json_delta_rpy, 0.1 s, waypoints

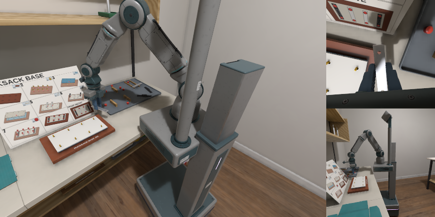R 408 358 84, 0 0 -100, 50 -87 0, 19. Base. Camera -375 513 593, 64 -53 -56, -59 -80 8

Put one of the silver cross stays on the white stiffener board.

{"arm": {"position": {"x": -80.0, "y": 93.6, "z": -1.3}, "rotation": {"roll": -0.3, "pitch": 0.3, "yaw": -16.5}, "grip": 0.00}, "base": {"forward": 0.2, "left": 0.0, "turn_left": 0.0}}
